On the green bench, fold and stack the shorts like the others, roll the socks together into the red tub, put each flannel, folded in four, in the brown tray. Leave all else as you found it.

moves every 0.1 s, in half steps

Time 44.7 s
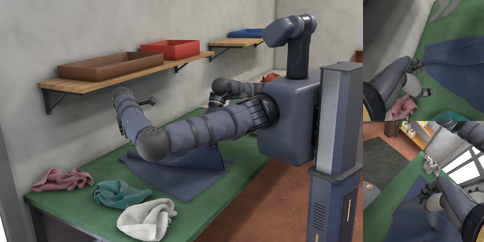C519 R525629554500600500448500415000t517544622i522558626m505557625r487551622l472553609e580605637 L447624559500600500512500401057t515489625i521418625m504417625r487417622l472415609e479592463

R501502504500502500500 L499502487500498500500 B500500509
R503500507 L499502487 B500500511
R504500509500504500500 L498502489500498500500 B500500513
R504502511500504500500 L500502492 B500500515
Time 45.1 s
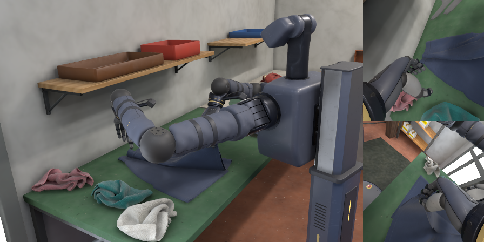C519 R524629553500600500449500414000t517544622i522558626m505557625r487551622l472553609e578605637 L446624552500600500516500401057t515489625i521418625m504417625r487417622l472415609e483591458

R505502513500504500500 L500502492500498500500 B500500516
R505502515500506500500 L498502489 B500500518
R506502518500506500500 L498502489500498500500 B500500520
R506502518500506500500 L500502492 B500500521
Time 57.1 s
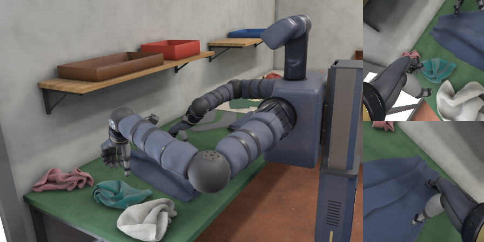C519 R489649590498600500412499548096t515488623i521606624m504606625r487607622l473601604e557602645 L448624497500600500549500413057t515489625i521418625m504417625r487417622l472415609e514593421

R500512498500508498500 L496502501
R498524498500518498500 L491502504
R495528495500522500500e482506480 L488502506
R495526495502522500500e481504477 L488502506
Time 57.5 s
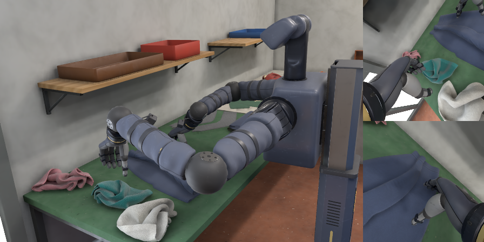C519 R488653589499600501419499558096t515488623i521606624m504606625r487607622l473601604e555604642 L446624498500600500549500413057t515489625i521418625m504417625r487417622l472415609e512594422

R495524493502522500500e479506475 L490502506
R494524492500522500500 L490502506
R490522492500520500500 L488502508
R489522487500514500500 L486502509
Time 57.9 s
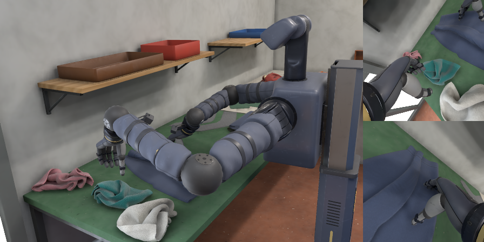C519 R486657587499600501429499570096t515488623i521606624m504606625r487607622l473601604e551606637 L444624499500600500549500413057t515489625i521418625m504417625r487417622l472415609e509596424

R487518483 L486502509
R484514482500502500500 L485502511
R482508480 L485502511
R481504477 L485502511
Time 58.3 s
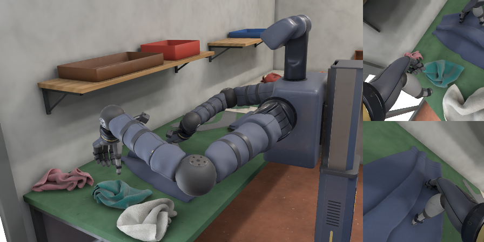C519 R483659583500600501430499571096t515488623i521606624m504606625r487607622l473601604e548608632 L440624502500600500549500413057t515489625i521418625m504417625r487417622l472415609e506598427

R479502475 L483502511
R479502475 L483502511
R479502475 L483502511
R477502472e480488469 L483502513
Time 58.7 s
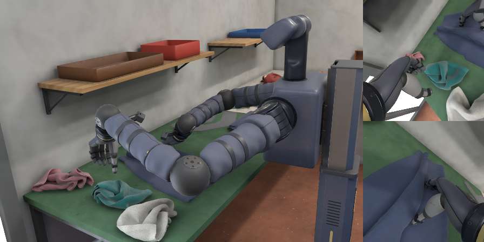C519 R478659578500600501430499571096t515488623i521606624m504606625r487607622l473601604e544609626 L437623504500600500549500413057t515489625i521418625m504417625r487417622l472415609e503600431

R476502470 L483502513
R476502470 L483502513
R476502470 L483502513
R476502470 L483502513
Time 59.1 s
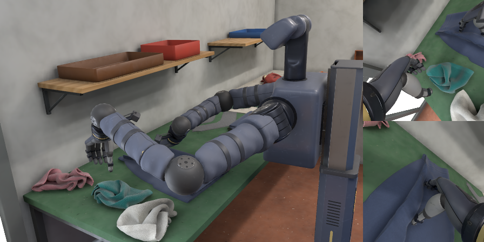C519 R474659572500600501430499571096t515488623i521606624m504606625r487607622l473601604e541608618 L433623506500600500549500413057t515489625i521418625m504417625r487417622l472415609e499601435

R476502470 L483502511
R476502470 L485504511
R476502472 L485504511
R477502472 L485502513
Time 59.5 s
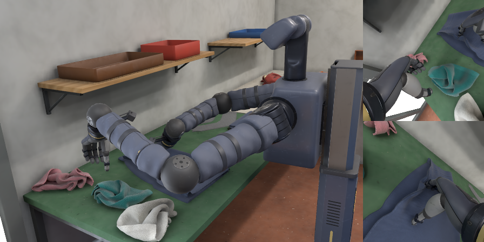C519 R468659565500600501430499571096t515488623i521606624m504606625r487607622l473601604e538608610 L429624509501600500549500413057t515489625i521418625m504417625r487417622l472415609e497602438

R479502473 L485502513
R479502473 L487504511
R479502475 L487504511
R479502475e491486465 L487504511
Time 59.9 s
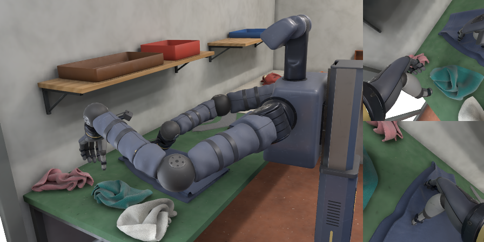C519 R464659560500600501430499571096t515488623i521606624m504606625r487607622l473601604e536608602 L427624511500600500549500413057t515489625i521418625m504417625r487417622l472415609e494603442

R479502477 L489504512
R481500477 L492504510
R484500480 L492504508
R487502485m501500500 L492504508
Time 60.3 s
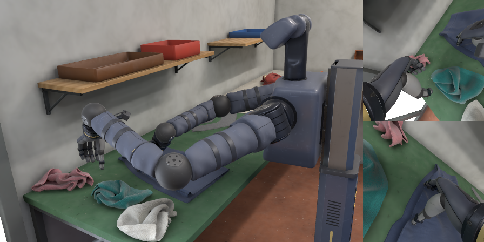C519 R459659555500600501430499571096t515488623i521606624m503606625r487607622l473601604e535606594 L424625514500600500549500413057t515489625i521418625m504417625r487417622l472415609e492603445

R494502492
R499502496
Rm501500500
hold
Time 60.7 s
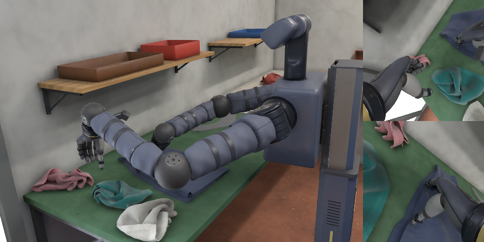C519 R459659554499600501430499571096t515488623i521606624m504607625r487607622l473601604e534606593 L424625514500600500549500413057t515489625i521418625m504417625r487417622l472415609e492604446

hold
R500488502m501499500
R502464502i500498501m501498500r500499500l499502499
R502454509500494500500t500503501i500494502m500498500r500492500l499498501
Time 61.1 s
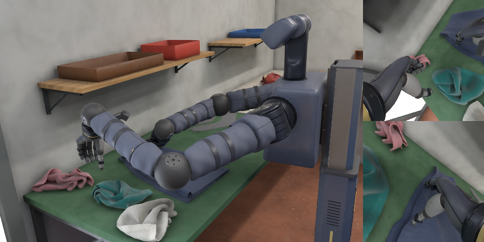C519 R459654554499600501429499571096t515488623i521605624m505606625r487607622l473601604e534605593 L424625514500600500549500413057t515489625i521418625m504417625r487417622l472415609e492604445

R504460519500486500500t500507502i499492502m500498500
R502468535500480500500t500503501i500497501m499496500r500498499l500501500
R502472556498476500500t500511503i500497501m500495501r500497500l499500500e510474576
R501476576498472498500t501522503i500493501m500492501r500498500l500501499
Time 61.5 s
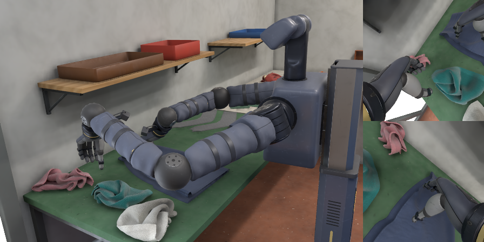C519 R459647563499600501419499559088t515496625i521598627m504601626r487600622l472599605e535601605 L424625514500600500549500413057t515489625i521418625m504417625r487417622l472415609e492604445

R502478593498468498500t500503500i500501499m500495500l500499501
R501484598498468500500t500496498i500502498m500496499r500496500
R499492598498468500500t500491497i500503498m500496499r500496500l500497502
R498498592500472500500t500498499i500499499m500495500r500496500l500495502
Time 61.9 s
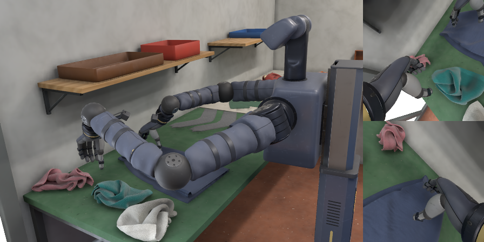C519 R459644584500600500408500538082t515498625i521596625m504595625r487595622l472597606e543600626 L424625514500600500549500413057t515489625i521418625m504417625r487417622l472415609e492604446

R497500587500476500500t500503500i500496500r500496500l500498501e539494564
R496502581500478500500t500505500i500495500m500495500r500496500l500496502e537488555
R497502577500478500500i500495500m500496500r500495500l500498501
R496502571500480500500t500503500i500495500m500496500r500496500l500496501
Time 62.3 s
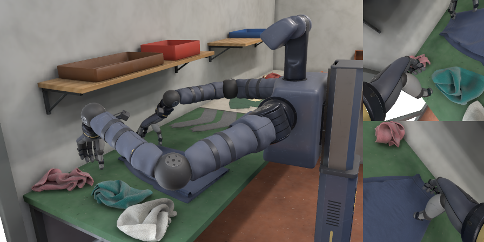C519 R458644601500600500402500522072t515503625i521591625m504589625r487590622l472592608e550599638 L424625514500600500549500413057t515489625i521418625m504417625r487417622l472415609e492604446

R495502567500482500500t500502500i500499500m500499500r500495500l500497501 L500502500
R494502562500484500500t500515500i500493500m500496500l500497501
R495502558500486500500t500503500i500496500m500497500
R497502542500490500500t500505500l500499500
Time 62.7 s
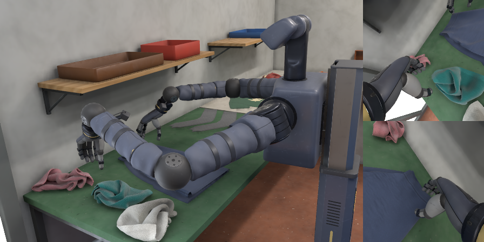C519 R457644614500600500401500511059t515511625i521585625m504586625r487586622l472588610e555600643 L424625514500600500549500413057t515489625i521418625m504417625r487417622l472415609e492604446

Rt500496500
R500502502
hold
hold
hold
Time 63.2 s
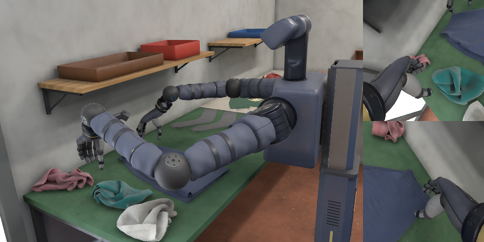C519 R457643615500600500400500510062t515508625i521585625m504586625r487586622l472588609e556600644 L424625514500600500549500413057t515489625i521418625m504417625r487417622l472415609e492604446

L503504523
R500502500 L504506544500498500500
R500504502 L506508557
R499504504 L504510556
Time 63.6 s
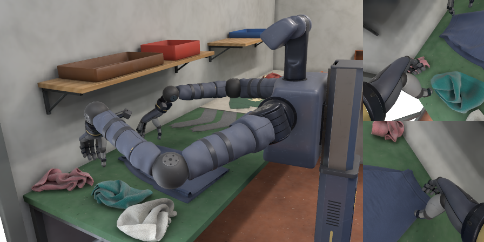C519 R457644615500600500400500510062t515508625i521585625m504586625r487586622l472588609e556600644 L424626521501600500550500413057t515489625i521418625m504417625r487417622l472415609e490605450

R499502504 L505510559500498500500
R497500505 L507510561e484500535
R497500505 L508514565500498502500e483498537
R495502505 L507516569500498502500
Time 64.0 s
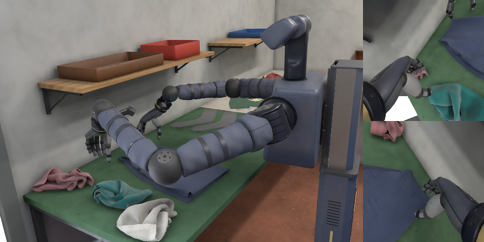C519 R456644616500600500400500510062t515508625i521585625m504586625r487586622l472588609e556600643 L426628534500600500551500414057t515489625i521418625m504417625r487417622l472415609e486606457

R494502507 L506516573500498500500
R494504507 L505516577500496500500
R492502508 L507520579
R492502508 L508520582
